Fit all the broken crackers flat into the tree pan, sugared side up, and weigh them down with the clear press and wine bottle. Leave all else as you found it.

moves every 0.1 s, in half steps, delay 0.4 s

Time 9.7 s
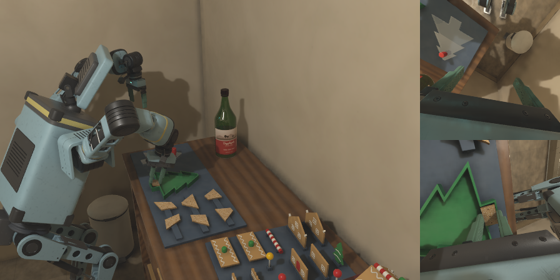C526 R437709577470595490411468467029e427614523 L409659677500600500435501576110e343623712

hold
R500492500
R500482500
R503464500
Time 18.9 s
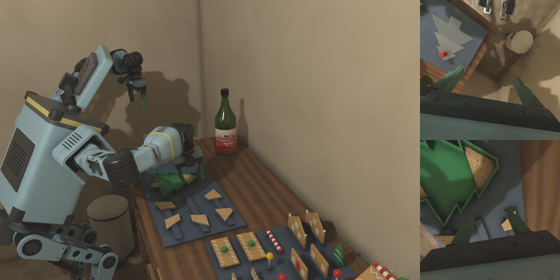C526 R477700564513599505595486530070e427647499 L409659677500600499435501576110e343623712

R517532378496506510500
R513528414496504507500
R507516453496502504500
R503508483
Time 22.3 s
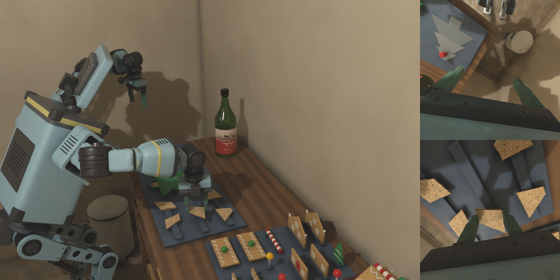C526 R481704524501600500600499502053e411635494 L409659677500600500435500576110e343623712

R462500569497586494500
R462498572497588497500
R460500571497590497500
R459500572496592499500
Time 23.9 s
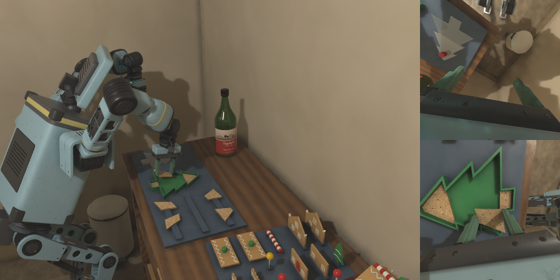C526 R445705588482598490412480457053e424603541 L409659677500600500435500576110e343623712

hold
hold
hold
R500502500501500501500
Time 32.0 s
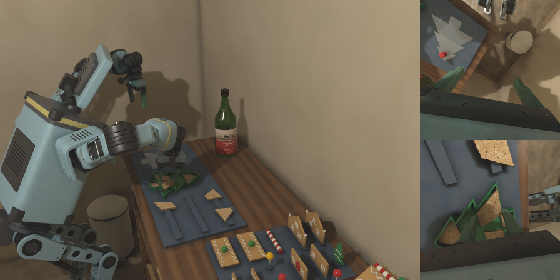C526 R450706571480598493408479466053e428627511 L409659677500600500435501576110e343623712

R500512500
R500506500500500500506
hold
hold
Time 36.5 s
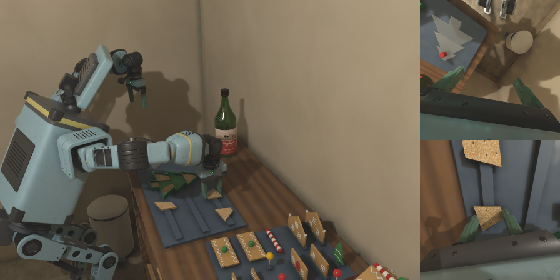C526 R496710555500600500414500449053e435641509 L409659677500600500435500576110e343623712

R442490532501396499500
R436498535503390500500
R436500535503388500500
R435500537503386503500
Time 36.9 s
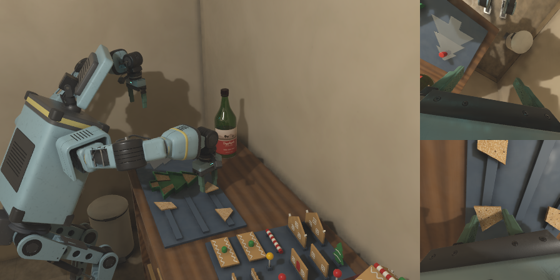C526 R491703557501600501433501426052e433639508 L409659677500600500435501576110e343623712

R436500535503388503500
R436500535503388503500
R435502534503386503500
R435502534503388503500e517544500
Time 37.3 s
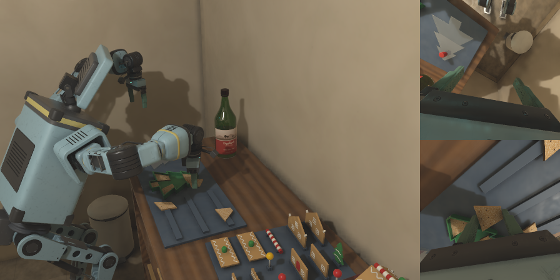C526 R479703564501600503497503400053e430643503 L409659677500600500435501576110e343623712

R435506534501386504500e525552506
R438510531501390504500e523524514
R442516529500396506500e518498516
R448518527499410504500e517482520
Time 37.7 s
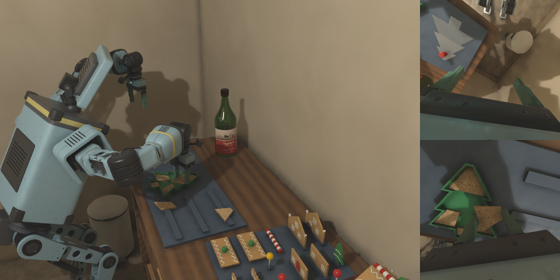C526 R464703572496600503579505439053e430647501 L409659677500600500435501576110e343623712

R465516518500440503500e511484517
R484508510501470501500
hold
R500500500500498500500
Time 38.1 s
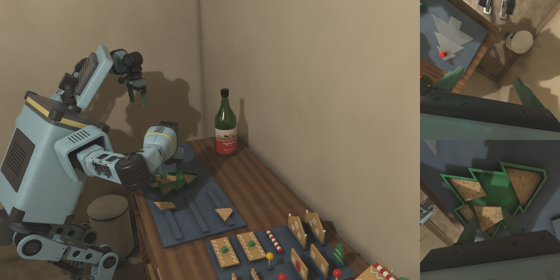C526 R451705578492600499599508514053e435653504 L409659677500600500435500576110e343623712

R500500500500500500500
hold
hold
R500502500
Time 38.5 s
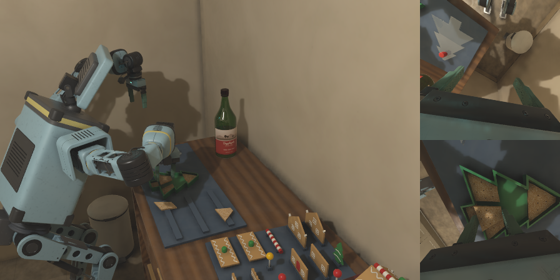C526 R447707580492600497594509534053e436650506 L409659677500600500435500576110e343623712

R500504503501500499500
R499510504504500499500
R500516503
R500520500
R500518500
R499512501
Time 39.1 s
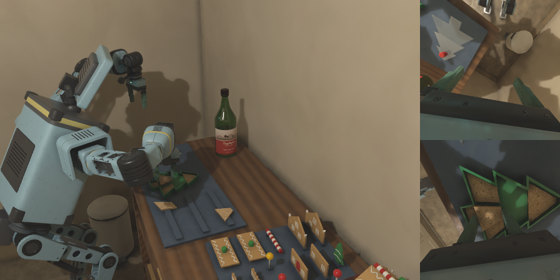C526 R447708580492600498594508534053e436650506 L409659677500600500435501576110e343623712

R500508500500500500510
R501502499501500499506
R500500500
hold
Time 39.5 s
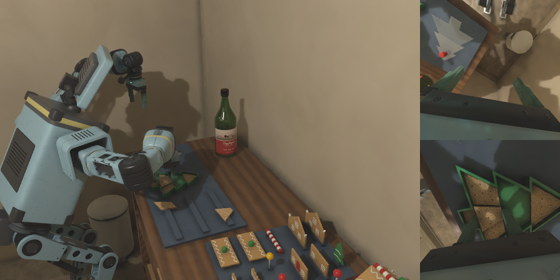C526 R447711581492600499594508534053e437654505 L409659677500600500435501576110e343623712

hold
hold
hold
hold
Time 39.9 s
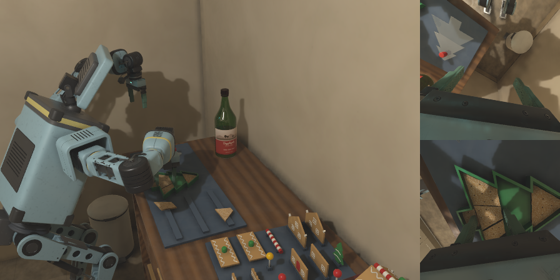C526 R447712580493600500594507534059e437656505 L409659677500600500435500576110e343623712

R500492500
R500482500
R501464499
R501452493500500500511
R503462483499498499500e490502490
R503482475499494499500e487520482
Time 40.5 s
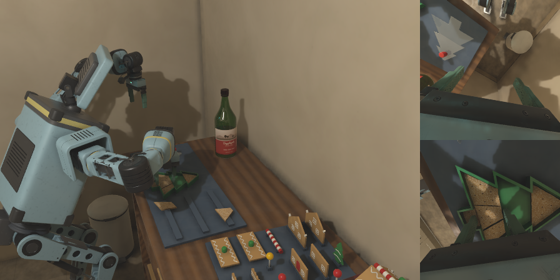C526 R447711581493600500594507534059e437655505 L409659677500600500435500576110e343623712

R504492467499494499500
R504494467500494500500e468482476
R504494465500494500500e456456476
R507496442500490497500e427430469
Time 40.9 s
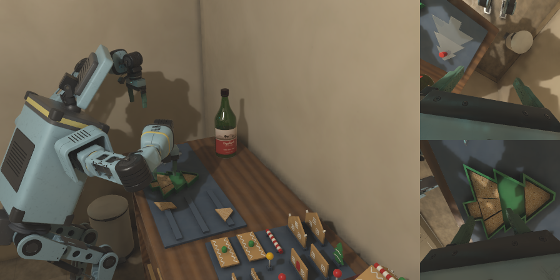C526 R447703578494600499593506535070e435654504 L409659677500600500435501576110e343623712

R510500417500486494500e401428460
R512506401500484494500
R513516391501482496500
R515526384501482496500
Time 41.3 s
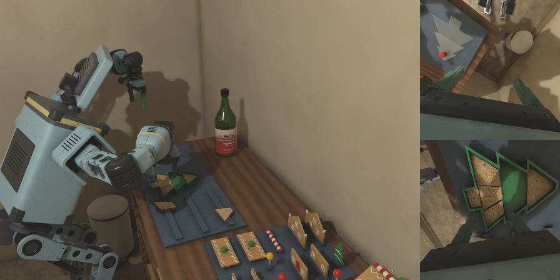C526 R448702571494600499591506540070e429651499 L409659677500600499435501576110e343623712

R512524407501486496500
R506516443500490497500
R503508475499494499500
hold
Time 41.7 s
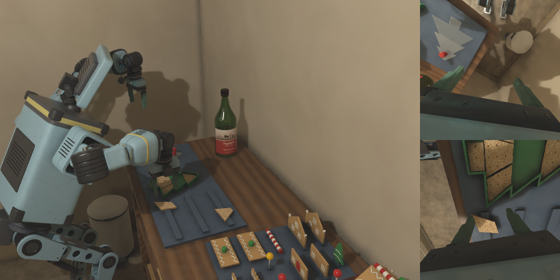C526 R451703552498600499587502550070e407638491 L409659677500600499435501576110e343623712

hold
hold
hold
R501502501
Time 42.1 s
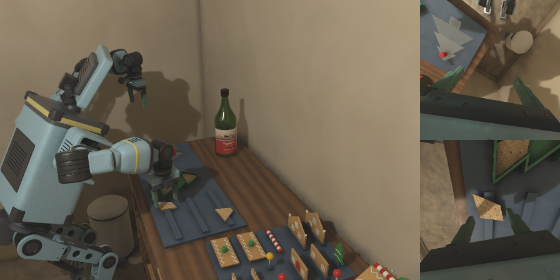C526 R453707538500600500583500556070e396637488 L409659677500600499435501576110e343623712

R501508501
R500516500
R500520500
R500518500
R500510500
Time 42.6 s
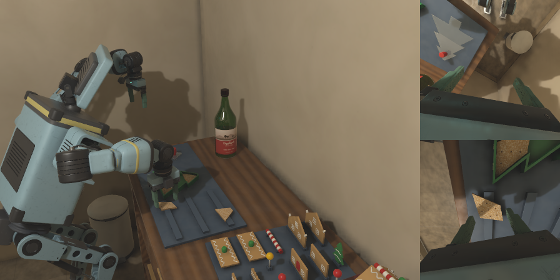C526 R453707538500600500583500556070e396637488 L409659677500600500435501576110e343623712

R500504500
hold
hold
R500500500500500500482
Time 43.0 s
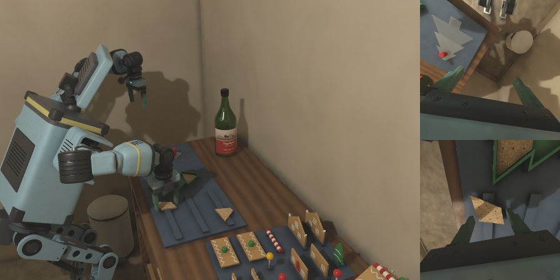C526 R453711538500600500583500556070e397637488 L409659677500600500435501576110e343623712

hold
hold
hold
R500500500500500500497
hold
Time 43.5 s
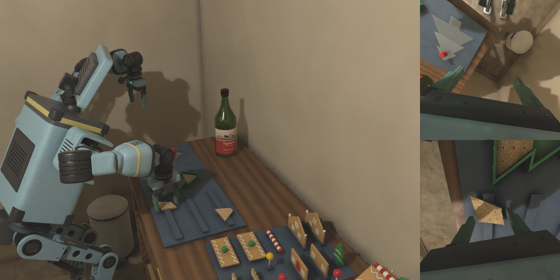C526 R453711538500600500583500556064e397637488 L409659677500600500435500576110e343623712

hold
R500494500
R500484503
R501468513500502500500
R504460533500504500500
R508466571500510500500e557512512
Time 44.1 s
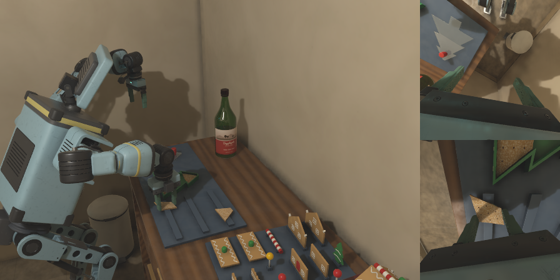C526 R453711538500600500583500556053e397637488 L409659677500600500435501576110e343623712

R512480603500514500500
R514492616500516500500
R512500609500514500500
R511504596500512500500
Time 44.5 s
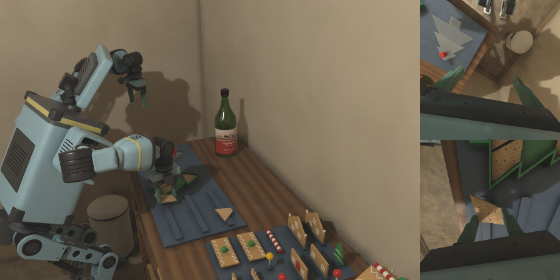C526 R453704543500600500584500554053e398636489 L409659677500600500435500576110e343623712

R508506574501510501500
R505508554503508500500
R504508544501506499500
R504508544500506500500e562636562
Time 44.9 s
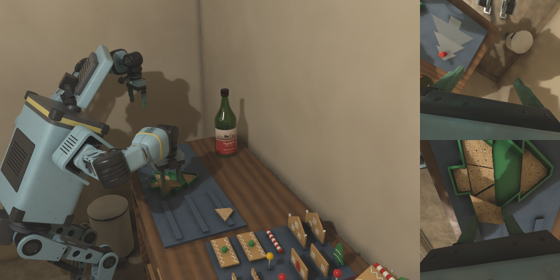C526 R456703567500600499589500545053e421645495 L409659677500600500435500576110e343623712

R505508545500506500500e551602568
R505506548500506500500e539558560
R504510550500506500500e532530552
R504508544499506499500e527512544
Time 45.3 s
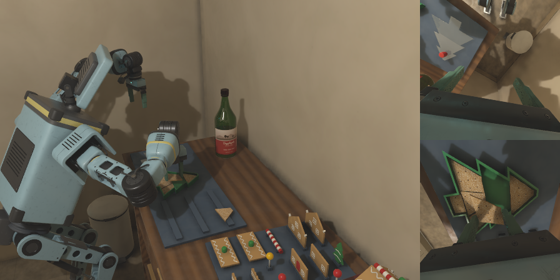C526 R457704578500600500592500540053e438668505 L409659677500600500435500576110e343623712

R503504525e514500520
R501502507e503492500
hold
hold
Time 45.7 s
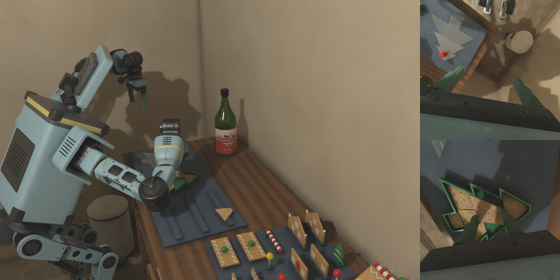C526 R458706588500600500593500536053e447683518 L409659677500600500435500576110e343623712

hold
hold
hold
R500502500
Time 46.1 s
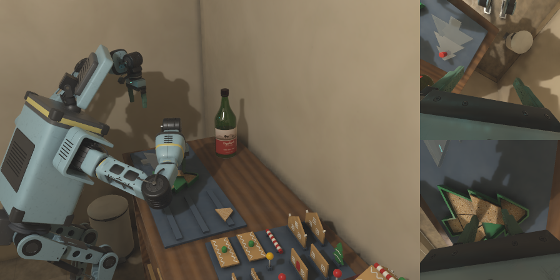C526 R458706590500600499594500535053e449683520 L409659677500600500435500576110e343623712

R500504500e497492492
R501510499e494486486
R503514497501500499500
R501518499
R500518500
R500514500
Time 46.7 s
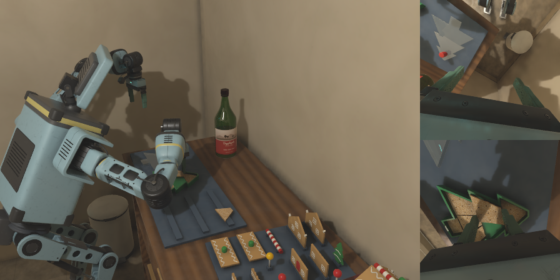C526 R458707590500600499594500535053e449682520 L409659677500600500435501576110e343623712

R500506500500500500506
R500502500
hold
hold
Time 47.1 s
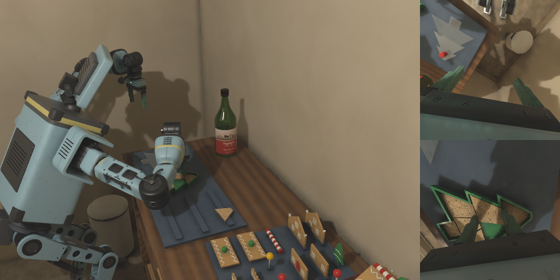C526 R459711590501600500594499535053e448681518 L409659677500600500435501576110e343623712

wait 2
R500492500
R500482500e504488504
R501464499e506482503
R504450493500500500511e506478506
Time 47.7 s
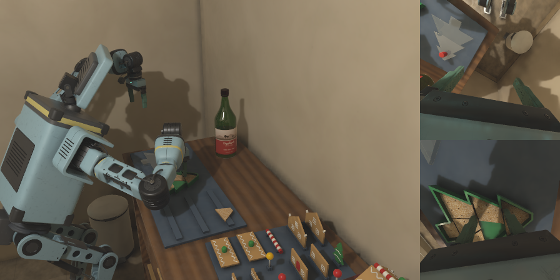C526 R459711590501600500594499535059e447681517 L409659677500600500435501576110e343623712

R523456472e492472483
R544474445499498501500
R565490415499496501500
R580498398500494500500
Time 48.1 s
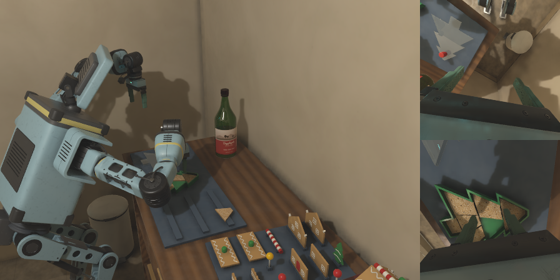C526 R459706589501600500594499535059e448679518 L409659677500600500435500576110e343623712

R587500389500494500500
R588500387500494500500
R588500387500494500500
R587502389499494499500e483486486
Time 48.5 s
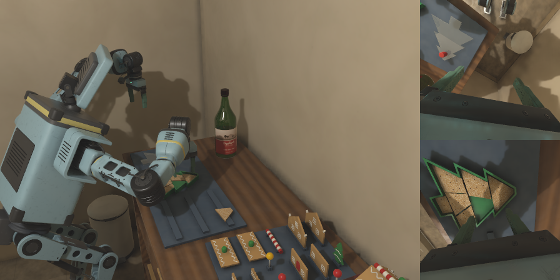C526 R470701576500600500593500537070e443672511 L409659677500600500435501576110e343623712

R587512389499494499500e494500494
R582522393e507510504
R571528410499496499500
R555528431499496499500
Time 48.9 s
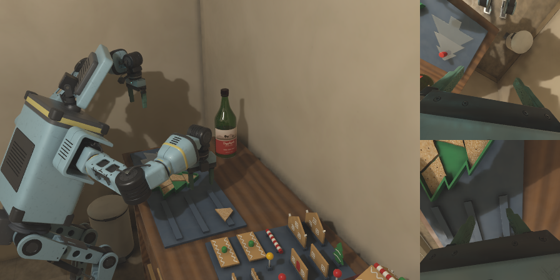C526 R488701552499600500591500541070e434664501 L409659677500600500435501576110e343623712

R534518461
R513508487
hold
hold
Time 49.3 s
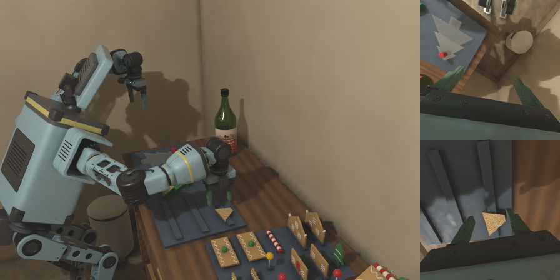C526 R503704533500600501590500543070e435665501 L409659677500600500435501576110e343623712

R501502501
hold
hold
hold
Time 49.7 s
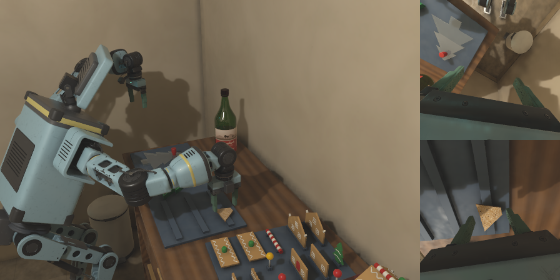C526 R507707528500600500590500544070e436666502 L409659677500600500435501576110e343623712

R500502500
R501508499
R501516499
R501520499
R500518500
R500512500
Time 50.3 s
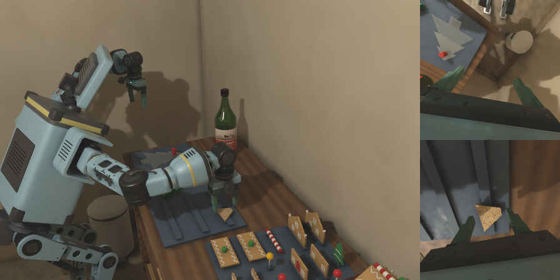C526 R508707528500600500590500544070e436666503 L409659677500600500435501576110e343623712

R500506500
hold
hold
R500498500500500500482
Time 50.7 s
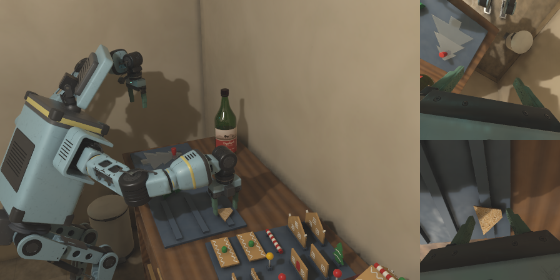C526 R508710528500600500590500544070e436666502 L409659677500600500435501576110e343623712

hold
R500500500
hold
hold
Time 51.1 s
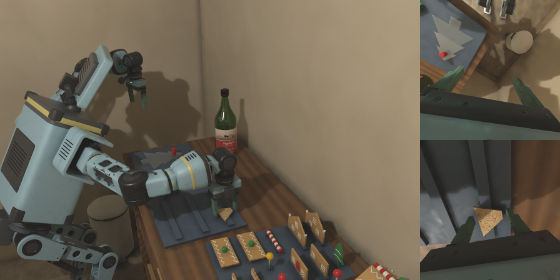C526 R508711528500600500590500544070e435666502 L409659677500600500435501576110e343623712

hold
R500494500
R499486501
R493470510
R480460525
R455464554500502500500
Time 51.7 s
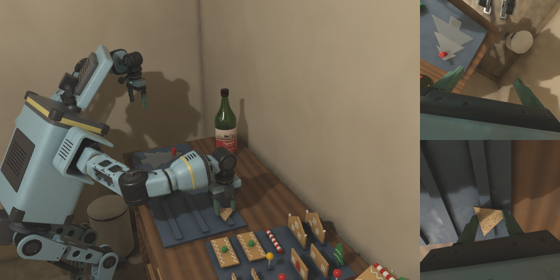C526 R508711528500600500590500544053e435666502 L409659677500600500435501576110e343623712

R430478580500506500500
R416490597500506500500
R411498606501506501500
R408500609501506501500
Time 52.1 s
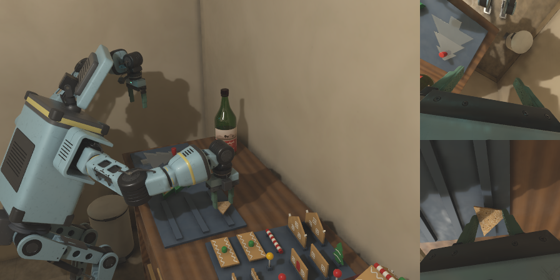C526 R505705532500600500590500544053e435665502 L409659677500600500435500576110e343623712

R408502611501506501500
R408510609501506501500
R412516604501506501500
R426516587501504501500
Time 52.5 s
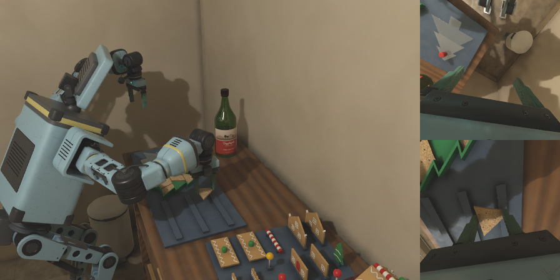C526 R487703552501600500592500540053e432662499 L409659677500600500435500576110e343623712

R445516566501504501500
R469510537
R487504516
hold
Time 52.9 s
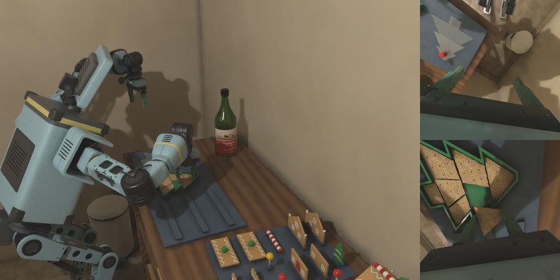C526 R468705574501600499593500536053e437667504 L409659677500600500435500576110e343623712

hold
hold
hold
hold
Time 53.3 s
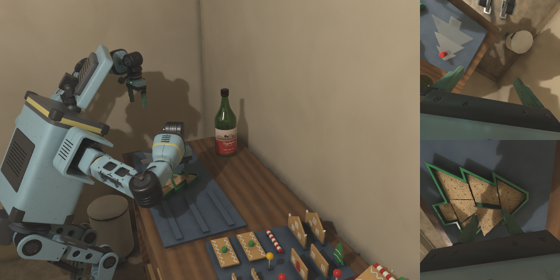C526 R462706581500600500594500535053e442673509 L409659677500600500435500576110e343623712

R500502500
R500504500
R500510500
R500516500
R500520500501500501500
R500518500
R500512500
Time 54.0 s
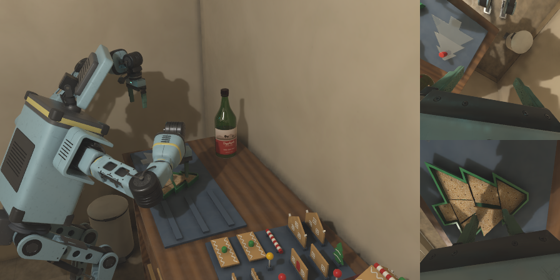C526 R462707581500600500594500535053e442673509 L409659677500600500435501576110e343623712

R500506500500500500506
hold
R500502500
hold
